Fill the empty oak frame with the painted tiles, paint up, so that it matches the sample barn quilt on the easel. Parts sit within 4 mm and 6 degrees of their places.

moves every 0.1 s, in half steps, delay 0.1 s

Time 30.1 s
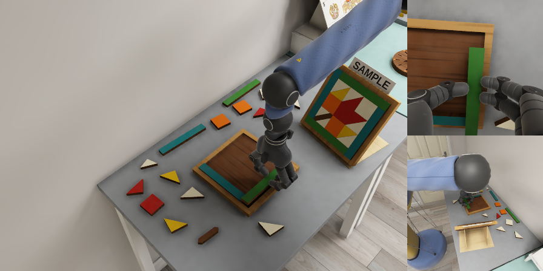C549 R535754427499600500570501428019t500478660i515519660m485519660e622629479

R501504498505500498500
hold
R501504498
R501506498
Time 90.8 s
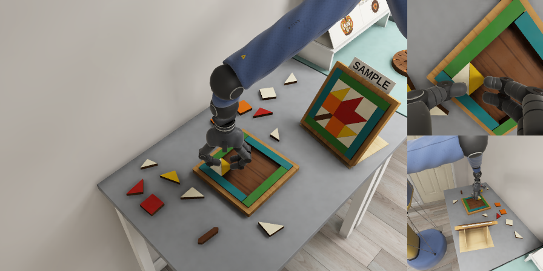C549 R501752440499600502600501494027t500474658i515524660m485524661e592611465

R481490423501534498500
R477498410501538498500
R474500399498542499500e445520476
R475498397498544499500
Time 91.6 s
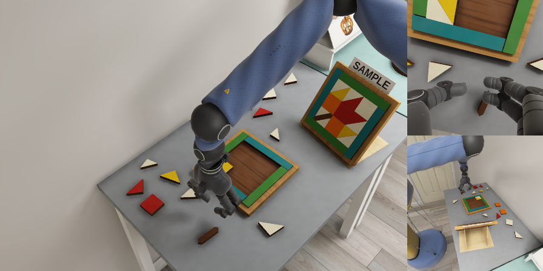C549 R490750400500600502579501438027t500474658i515524660m485524661e572617456

R482518424498532499500
R487514445500522500500
R492508461500514500500
R494502481500508500500
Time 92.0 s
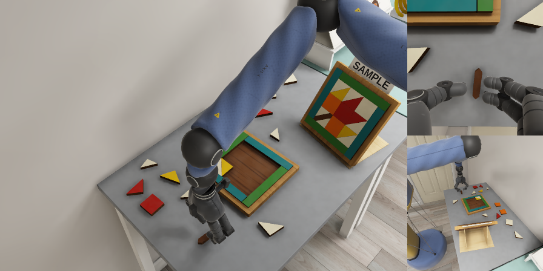C549 R487754385501600501564501423027t500474658i515524660m485524661e561623449

hold
hold
hold
R502508496499500502500t500502500i500499499m500499499
R502520496t500504499i500497499m500497499
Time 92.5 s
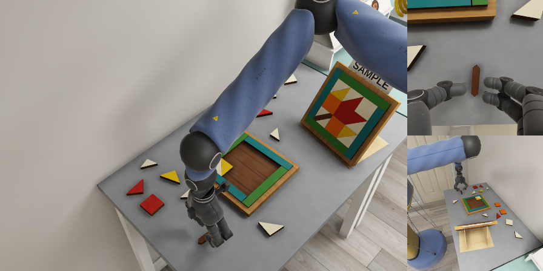C549 R486755384501600501562500421027t500474658i515524660m485524661e560624448

R502524496499500502500t500501500i500499500m500499500
R500522496t500502499i500498499m500498499
R499516497t500503499i500498499m500497499
R499512497
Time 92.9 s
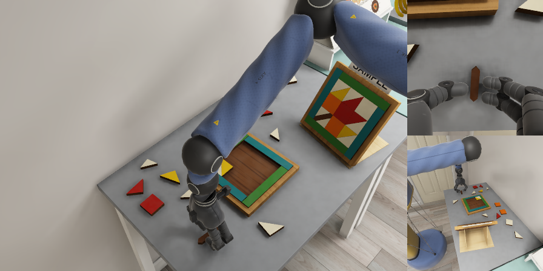C549 R487760384500600500562500421023t500477658i515522660m485522660e560628449

Rt500500501i500499501m500499501
R501500498t500499501i500500501m500500501
Rt500498501i500501501m500501501
Rt500500501i500500501
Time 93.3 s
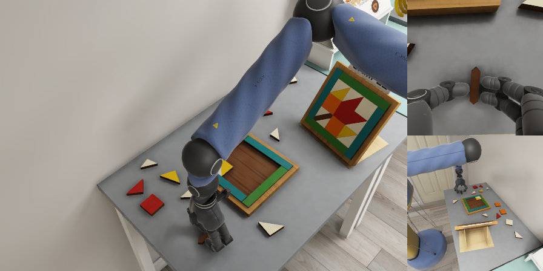C549 R486761384500600500562500421019t500479658i515521660m485520660e559629449

Rt500504500i500496500m500496500
Rt500505500i500495500m500495500
Rt500505500i500495500m500495500
Rt500503500i500495500m500495500
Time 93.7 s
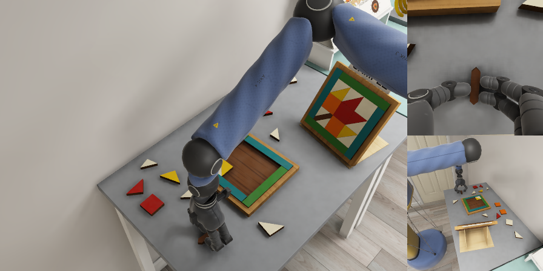C549 R487761384500600500562500421013t500482658i515517660m485517660e559629449

Rt500503500i500495500m500495500
Rt500498500i500498500m500499500
Rt500500499i500499499m500499499
Rt500503498i500498498m500498498
Rt500503498
Rt500504498i500497498m500497498
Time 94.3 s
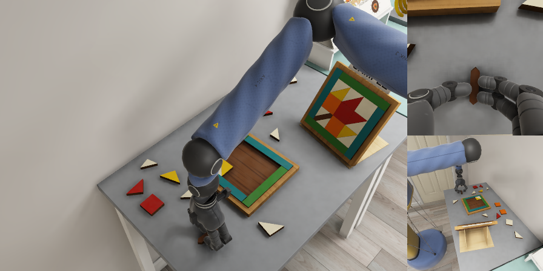C549 R487761384500600500562501421009t500482659i515514660m485514660e559629449

hold
Ri500497499
Rm500497499
hold
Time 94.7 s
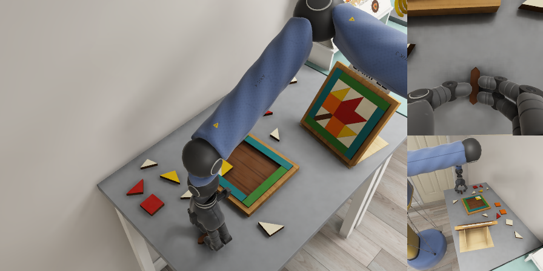C549 R487761384500600500562501421009t500483659i515514660m485514660e559629449

R499488497
R503478499500498500500
R514468512500490500500
R525462530500480500500e533462518
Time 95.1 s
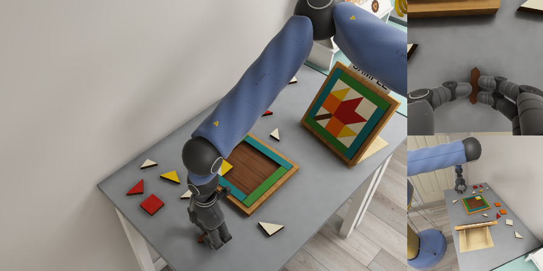C549 R487759384499600500562501422009t500483659i515514660m485514660e560628449

R538458548500468500500
R550462559500460500500
R558476573500452500500
R562492578500448500500
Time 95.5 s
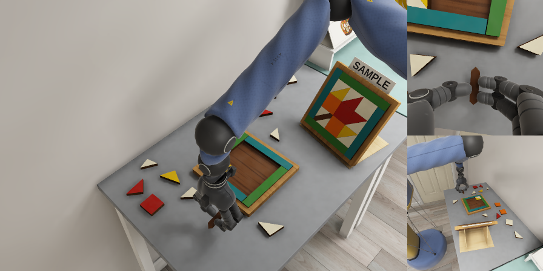C549 R495751394499600500578501438009t500483659i515514660m485514660e571618456

R567500582500444500500e584478542
R566502580500446500500e583478536
R555508569500454500500
R548516558501460498500
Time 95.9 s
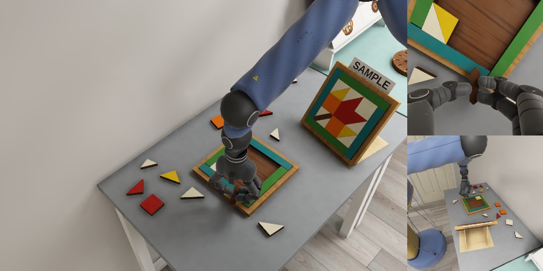C549 R509751412499600500597501474009t500483659i515514660m485514660e590613465

R534514542503472499500
R522508526502482501500
R511502513500490500500
hold
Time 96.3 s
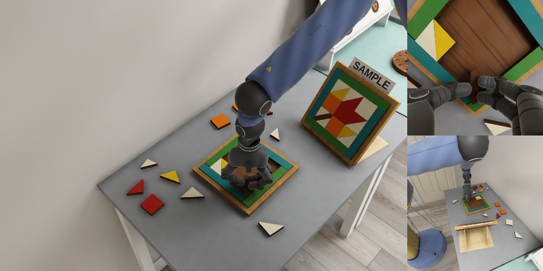C549 R517754423499600500600501497009t500483659i515514660m485514660e600613469

hold
hold
R499500497503500499500
R498502499504500497500
